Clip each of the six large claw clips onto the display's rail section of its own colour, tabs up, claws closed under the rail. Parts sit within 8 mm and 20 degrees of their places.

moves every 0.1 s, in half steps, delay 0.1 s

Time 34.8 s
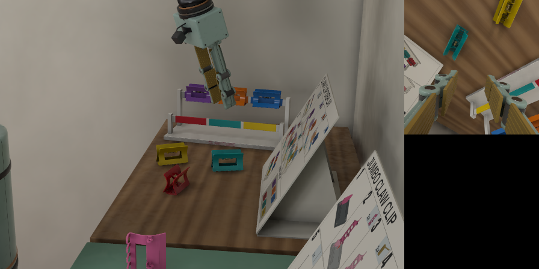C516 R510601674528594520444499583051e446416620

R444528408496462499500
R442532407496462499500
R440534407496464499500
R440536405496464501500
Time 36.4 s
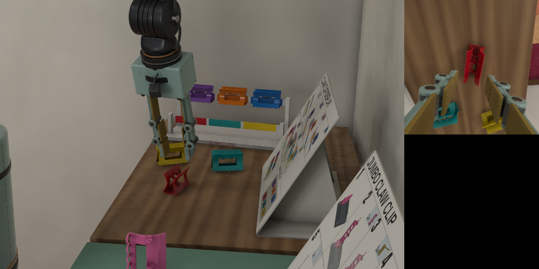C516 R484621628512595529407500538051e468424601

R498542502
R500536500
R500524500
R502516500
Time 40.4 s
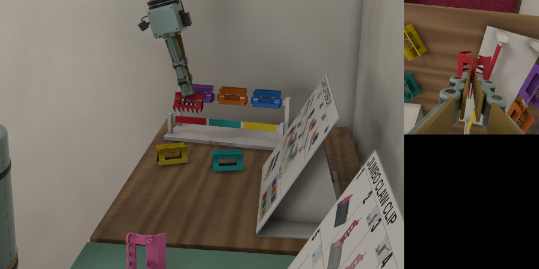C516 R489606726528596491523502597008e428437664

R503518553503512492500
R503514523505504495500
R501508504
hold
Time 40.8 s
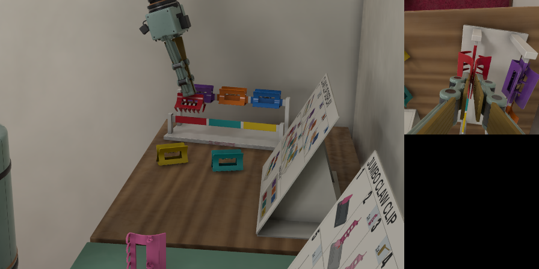C516 R489609733531595490529500596008e427443669

hold
R500512498500500500500
R502526498498502500500
R502536500
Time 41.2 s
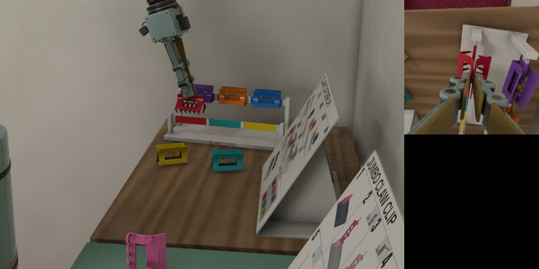C516 R490611733531595490529500596008e428444670

R500536500500502500500
R498530498
R500526500
R500514500
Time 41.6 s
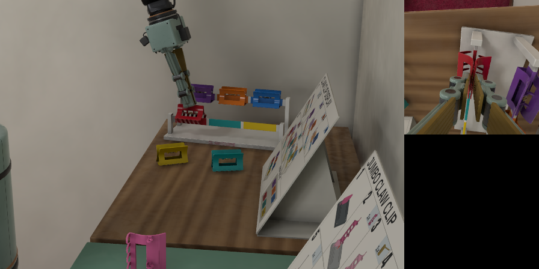C516 R490618733531595490530501595008e429448673

R500508500
R500504500
R500504500500500500515
R500506500
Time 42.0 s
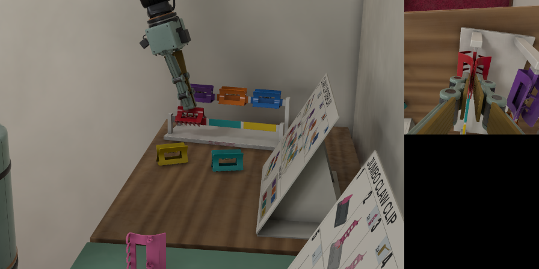C516 R490619733531595490530500595012e429448673

R500506500500500500526
hold
R500502500500500500516
hold
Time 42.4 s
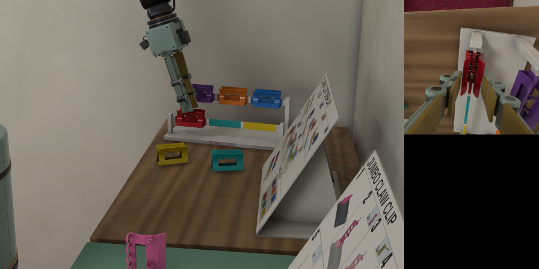C516 R490620733531595490530500595047e430449674

hold
hold
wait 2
R501488496
R503476490
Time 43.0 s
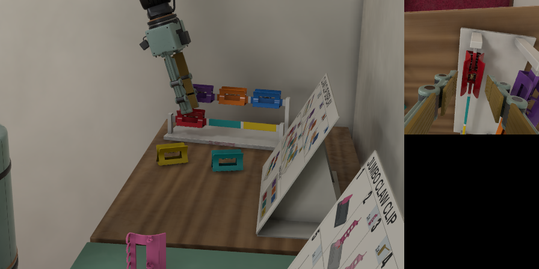C516 R490619732531595490530501595052e430449673

R510462467500496498500
R518458442500492498500
R523462418502486498500
R529474407502484498500
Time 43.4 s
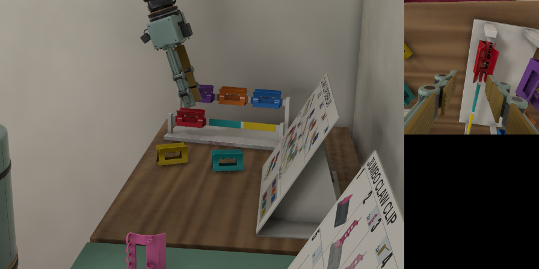C516 R494611719533594494522498597052e430439664

R532488399500482500500
R532494397498480502500
R532502399498478502500
R532506399498478502500
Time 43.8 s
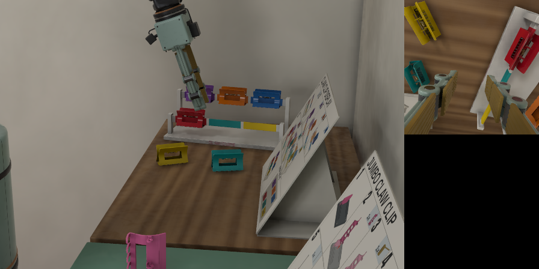C516 R500610701533594499509498600052e436430650

R532512399497478504500
R534514400497480506500
R533520402497482506500
R533528406497484506500
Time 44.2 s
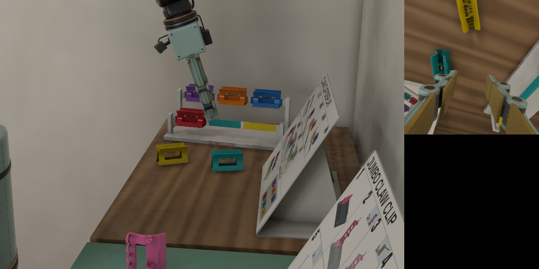C516 R506613680530595504493498600052e445426638

R531534417495488505500
R527538435495490505500
R517532462
R510520483498498502500
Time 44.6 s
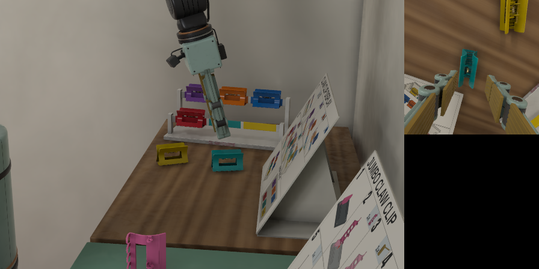C516 R512620666526596505485499599052e456429632

R503508496
hold
hold
hold
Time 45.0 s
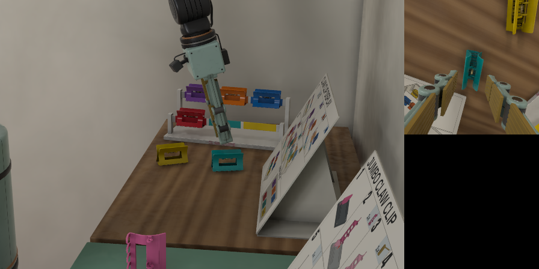C516 R512621665526596505485499599052e457430632

R504518501
R506534503
R510542503
R510532503
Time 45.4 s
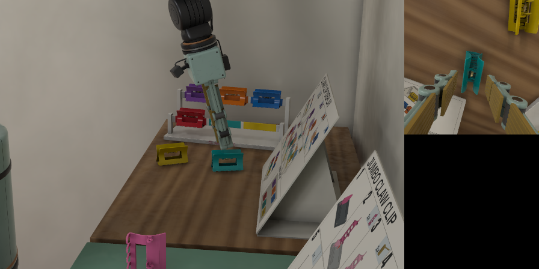C516 R514627666526597504485500599052e460435635

R508522501500502500500
R506514503
hold
R502502500
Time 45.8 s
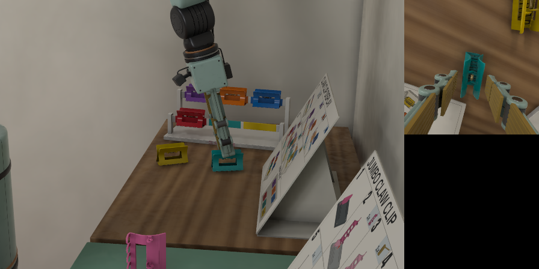C516 R515631666526597504486500599052e463438636

hold
R502500500500500500472
hold
R500500500
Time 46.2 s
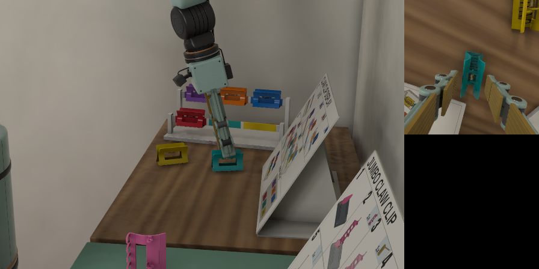C516 R515630666526597504486500599036e463438636

hold
hold
hold
hold
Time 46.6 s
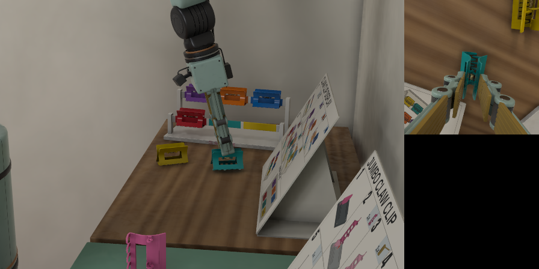C516 R515630666526597504486500599026e463438636

hold
R499492504
R500478512500500498500
R499456534503502494500
R500444559505506491500
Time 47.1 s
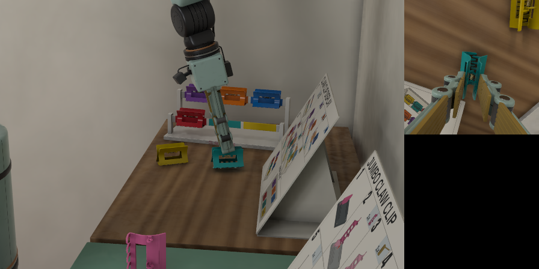C516 R515626669527596505486499599025e459435636

R502442577505512491500
R501450585505518493500
R503456585503520492500
R501462581501520494490
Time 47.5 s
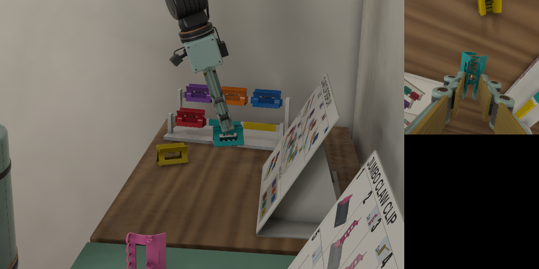C516 R515616684533594504496497600025e449431642

R504468579501520496490
R504472579500520498490
R502474579500520500500
R501478583499520504493
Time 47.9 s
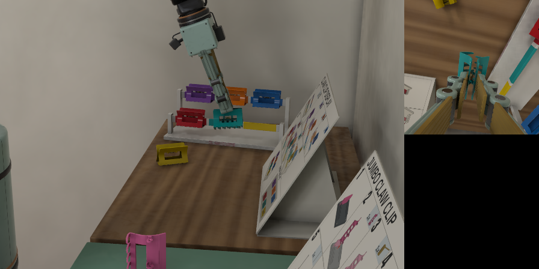C516 R515609700535594499511498599015e443434650

R502484589499518506500
R502488593499518508497
R499500581501514508500
R500512563503508506500
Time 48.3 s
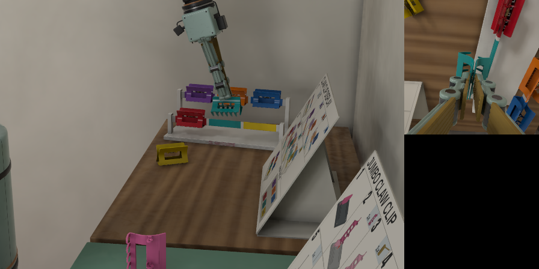C516 R515606719528596492525501597008e443442659

R501518534504504503500
R502516514504502501500
hold
R502502498
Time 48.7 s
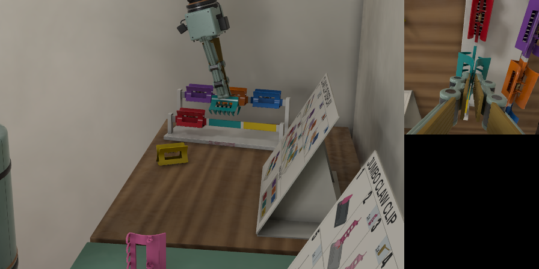C516 R515609726526596491529501596008e444446662

hold
hold
R500514500502496500500
R500526500502494500500
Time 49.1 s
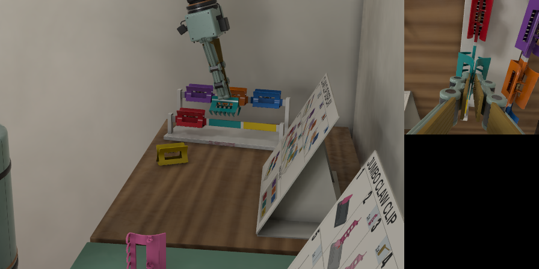C516 R515609726526596493528500596008e445446662

R500536498
R500534500
R500530500
R500526500
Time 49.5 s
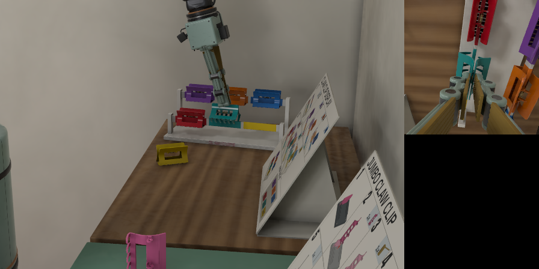C516 R515617726526596494526499597008e446450664

R500516498
R500508500
R500502500
R500502500500498500515
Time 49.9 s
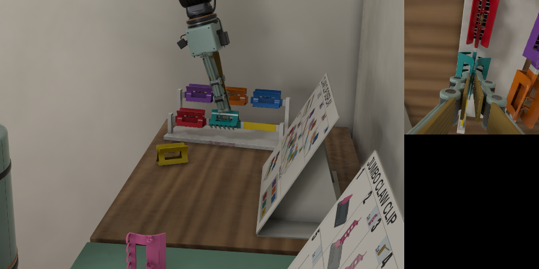C516 R515619726526596494526499597008e447451665

hold
R500504498500500500529
R500506500
R500506500500500500540
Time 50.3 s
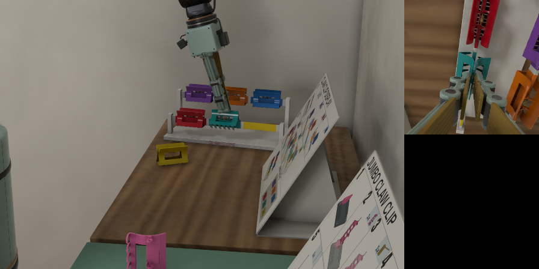C516 R515619726526596494525499597008e447451665

R500506500500500500540
R500506498498500500540
R500506498498500500540
hold
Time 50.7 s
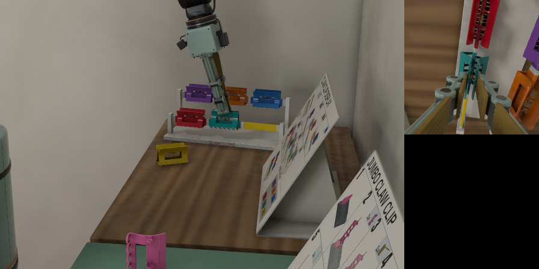C516 R515620725526596494525499597032e447452665

hold
hold
hold
hold
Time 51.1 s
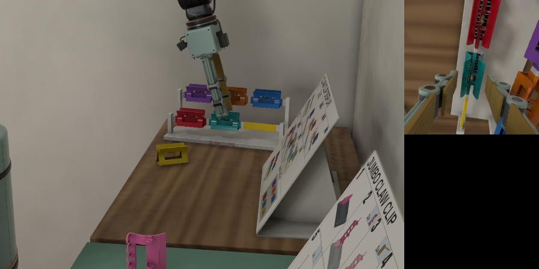C516 R515620725526596494525499597052e447451665

hold
R498490498
R491480491
R472468468503494508500
R453464445506486517500
R446470436510480519500
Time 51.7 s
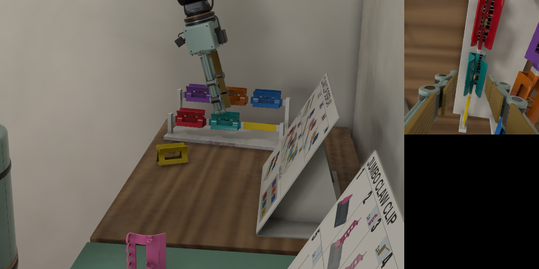C516 R511616721524597496523499597052e445443659

R445484440514478518500
R451494447516476514500
R458496450517476508500
R461496457518478502500
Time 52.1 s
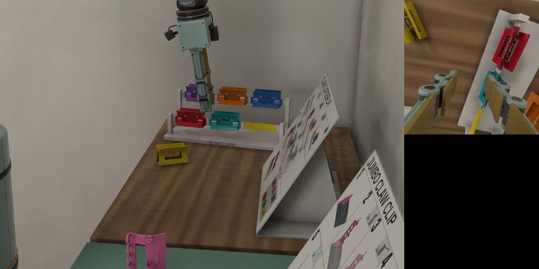C516 R501612709515598510506489599052e444432646

R471500464514482500500
R480500471508488497500
R483502478504490497500
R483500480503492494500
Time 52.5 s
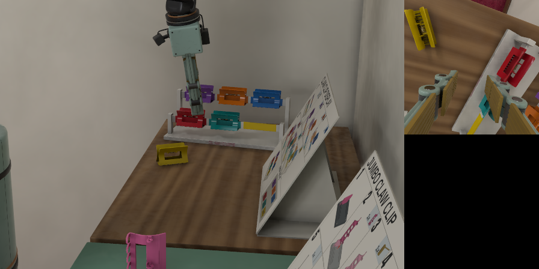C516 R495612702516597521494480598052e443427641

R482500481503492494500
R480502481503490492500
R471504464500486486500
R455506444497482479500
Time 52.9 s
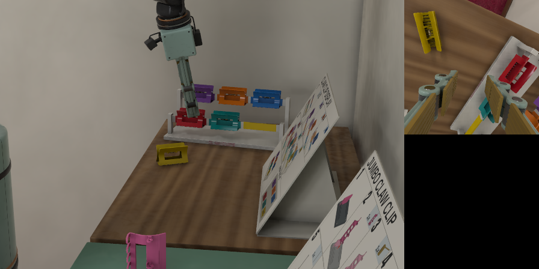C516 R491612698520595524486478597052e441424639

R448510435491482479500
R450518433482484483500
R452522433480486487500
R458530440479488493500
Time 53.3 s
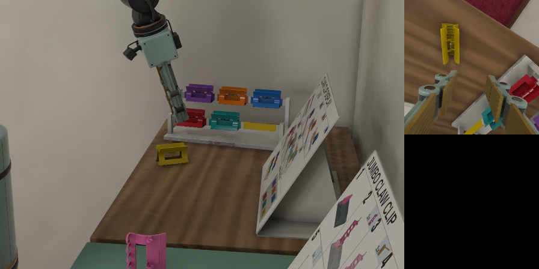C516 R481613686530593522471487595052e434422641

R463538445480492495500
R476534465484496498500
R488526482490498501500
R499514494494500501500
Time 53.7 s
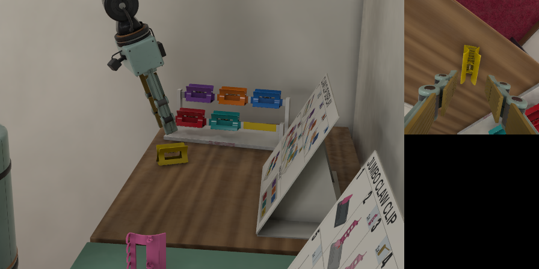C516 R474620677532594513465498594052e434425646

hold
hold
hold
R506520503
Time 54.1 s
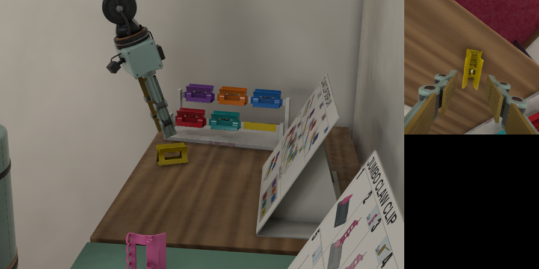C516 R475621676532594512466500594052e434426646

R511536506
R515544506
R511534506
R508522503
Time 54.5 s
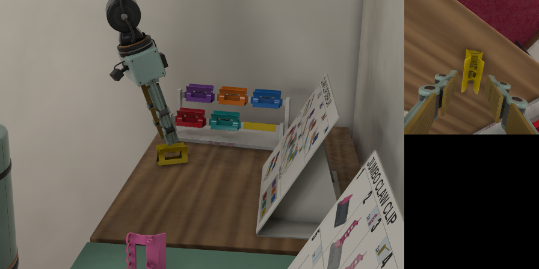C516 R477628677531594511466500594052e439432651

R506514503
R502506500
hold
hold
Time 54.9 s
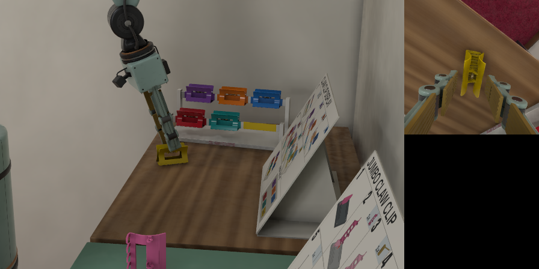C516 R478631678531594511466500594052e440434653

R500498500500500500472
R500500500
hold
hold
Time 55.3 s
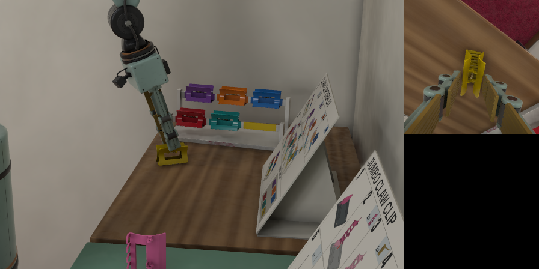C516 R478630677532594511466500594033e440434652

hold
hold
hold
hold
R504492503
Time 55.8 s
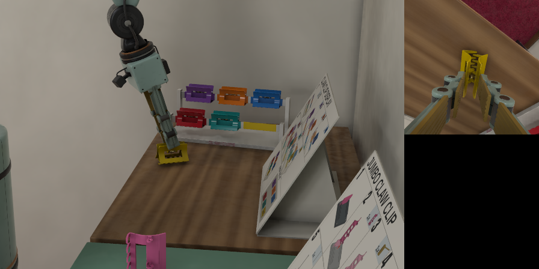C516 R478630678532594512466500594025e440434652

R509480507504500501500
R530458520510502501500
R554440533514504502500
R573434546517508506500
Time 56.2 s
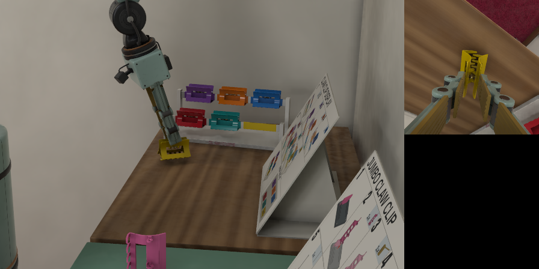C516 R482624680532594515467496594025e440428646

R581438555521514509500
R585446558520518515500
R579450555516518518500
R561464542508516515500
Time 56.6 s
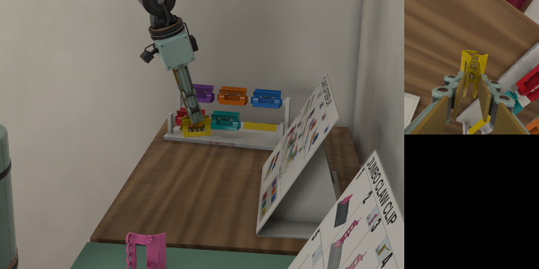C516 R498613691526594524478482596025e446425636

R540474532503512508500
R527480526499508504500
R524486519497508504500
R522490517497508504500
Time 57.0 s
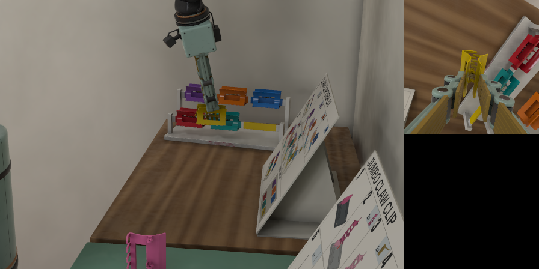C516 R507607697520596522488480597025e448426635

R522490515499508504491
R534488521495512505500
R546484530489520507500
R559482540483524504500
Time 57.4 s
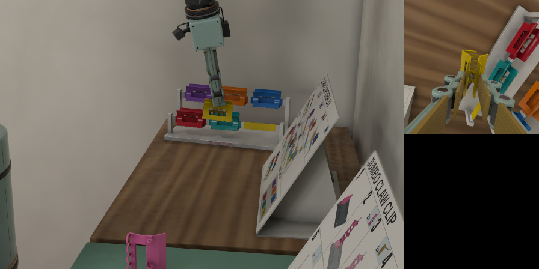C516 R513605701517597518496482598020e450428637

R569482543480528497495
R577486547479530489491
R584496552480528481500
R584508554485524476497
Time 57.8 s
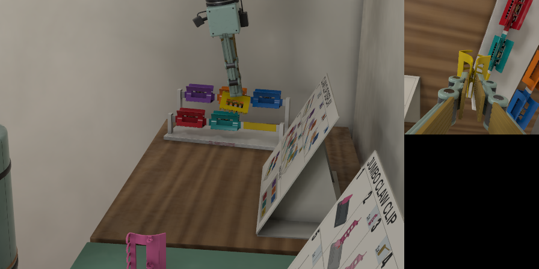C516 R527602710519598500516496599009e453439648

R567524543491518477500
R544536530495512479500
R524534515498506486500
R509526507501502490500
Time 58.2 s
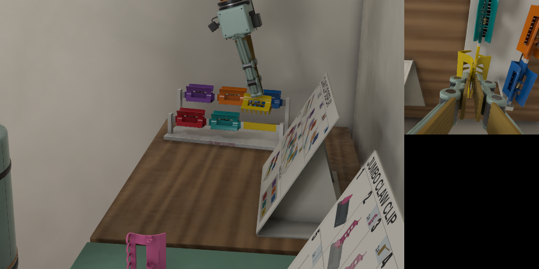C516 R540607718530595490528501596008e456451658

R502514502
hold
hold
R498502500
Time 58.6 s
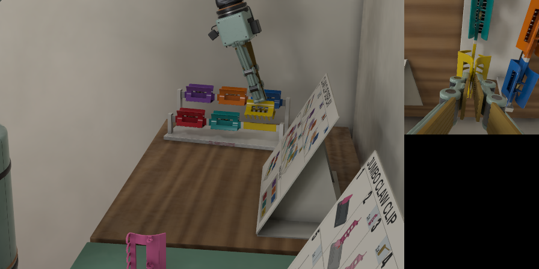C516 R540609718533594491529500596008e456451658

R500510498
R500522498500502498500
R500532498
R498536500
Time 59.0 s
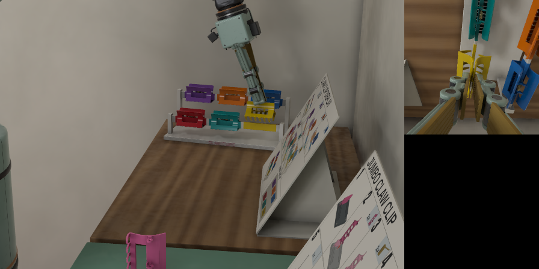C516 R540613718533594491529499596008e457453660

R500532500
R500524500
R500514500
R500508500
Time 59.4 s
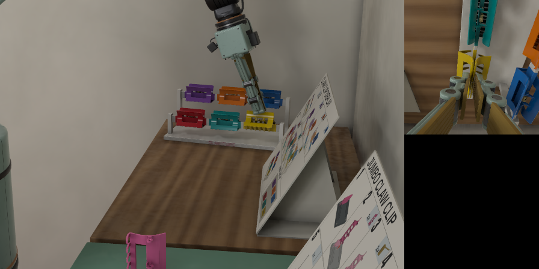C516 R540618718533594490529499596008e458456661

hold
R500504500500500502515
hold
R500504498500500500529
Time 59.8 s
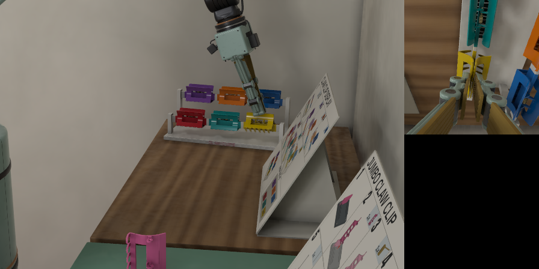C516 R540619718533594491529499596008e458457661

R500506498
R500504500500500500526
hold
hold
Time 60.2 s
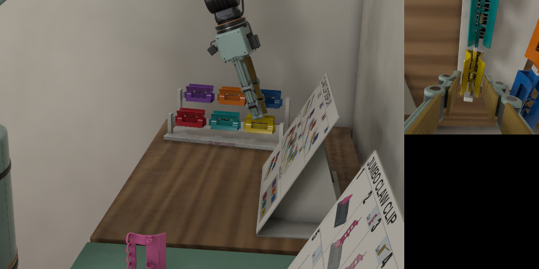C516 R540620718533594491529499596052e458457661

hold
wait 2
R500486500
R500470500
R498446498
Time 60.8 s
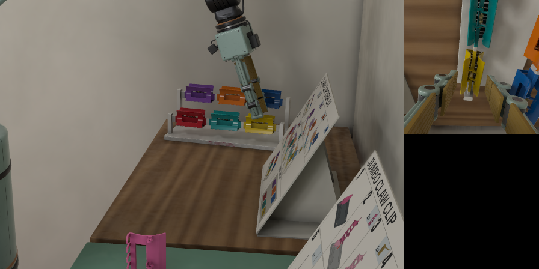C516 R540616718533594491529499596052e458456661

R496432497
R489418490
R482412483
R475418474
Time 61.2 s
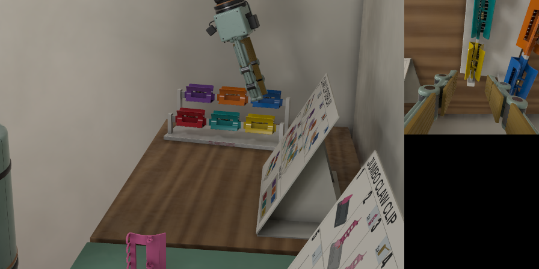C516 R538601716533594491529499596052e452444654

R473430472
R477452477
R482470483
R491488491
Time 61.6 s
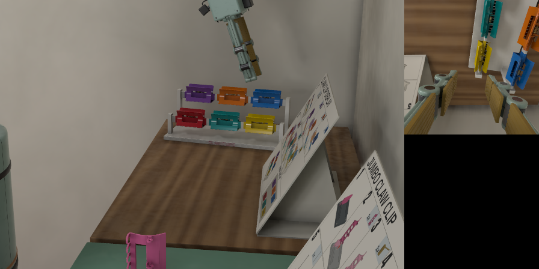C516 R533589711534594492529498596052e447435648

hold
hold
hold
hold
